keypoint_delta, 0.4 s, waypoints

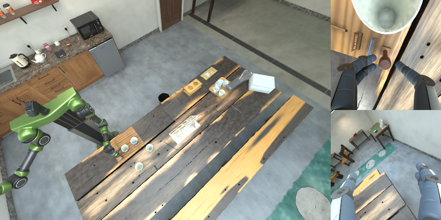R -1257 1025 -313, 36 51 -78, -91 37 -18, 126, tips 0 -75 146, 12 74 147, -12 74 147. L -672 1725 273, 0 100 0, 81 0 -59, 42, tips 0 30 146, 12 -29 147, -12 -29 147. Base. Camera 1850, -6 89 46, 100 6 0

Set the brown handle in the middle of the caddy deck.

R500500500t500500500i500500500m500500500 L499505500497499503505499497t500496500i500504500m500504500 B500500500
